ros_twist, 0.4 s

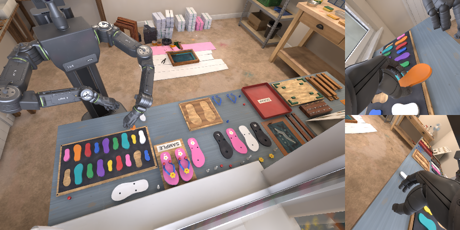R 398 20 844, 0 0 -100, 34 94 0, 37, tips 12 15 104, 20 64 105, 6 64 106, -8 34 55, -18 33 50. L 569 56 843, -8 0 -100, 0 100 0, 27, tips 13 -19 104, 20 -59 105, 5 -59 105, -8 -35 52, -18 -34 47. Base. Camera 1113 -103 1678, -44 39 -81, 61 79 5

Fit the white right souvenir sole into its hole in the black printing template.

right_twist: {linear: {x: 0.003, y: 0.006, z: -0.002}, angular: {x: -0.01, y: 0.00, z: 0.00}}
right_gripper: {position: 0.037}
right_thumb: {thumb_x: 0.000, thumb_y: 0.000, thumb_z: 0.000}
right_index: {index_x: 0.000, index_y: 0.000, index_z: 0.000}
right_middle: {middle_x: 0.000, middle_y: 0.000, middle_z: 0.000}
right_ring: {ring_x: 0.000, ring_y: 0.000, ring_z: 0.000}
right_little: {little_x: 0.000, little_y: 0.000, little_z: 0.000}
left_twist: {linear: {x: 0.004, y: 0.005, z: -0.002}, angular: {x: 0.00, y: 0.00, z: 0.00}}
left_gripper: {position: 0.012}
left_thumb: {thumb_x: 0.000, thumb_y: 0.000, thumb_z: 0.000}
left_index: {index_x: 0.000, index_y: 0.000, index_z: 0.000}
left_middle: {middle_x: 0.000, middle_y: 0.000, middle_z: 0.000}
left_ring: {ring_x: 0.000, ring_y: 0.000, ring_z: 0.000}
left_little: {little_x: 0.000, little_y: 0.000, little_z: 0.000}
cmd_vel: {linear: {x: 0.097, y: 0.184}, angular: {z: 0.000}}
